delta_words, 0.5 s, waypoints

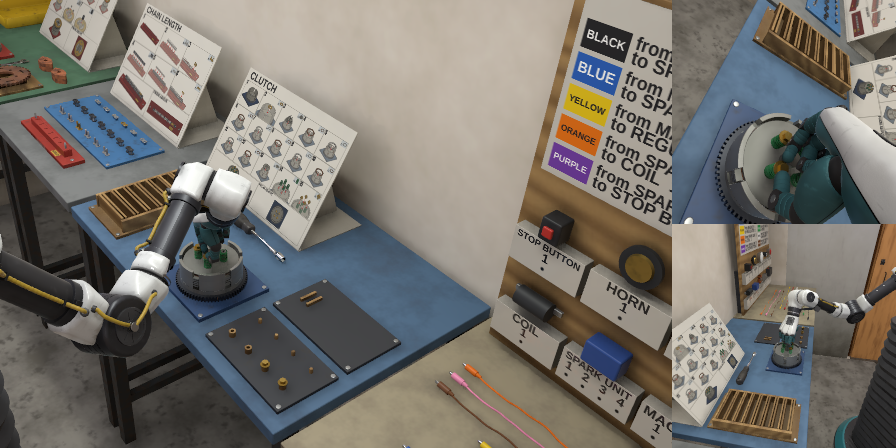R -196 902 1168, 4 100 -7, -45 8 89, 3, tips 17 34 106, 18 60 108, 7 43 73, -10 40 65, -22 39 59. Base. Camera 1852, 4 57 82, 100 -7 0

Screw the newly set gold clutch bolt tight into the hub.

R left 2 up 2 away 2 ccw 38 tipleft 1 close 3t500505498i501495497m500500499r500500498l501500498 B500500500
